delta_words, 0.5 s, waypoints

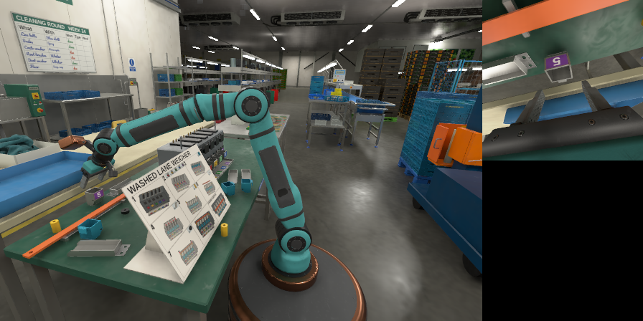R -614 426 875, -54 82 18, -31 0 -95, 72. Base. Camera 531, 1 34 94, 100 -2 0

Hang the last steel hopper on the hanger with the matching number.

R right 1 down 50 near 2 tipaway 0 B500500500
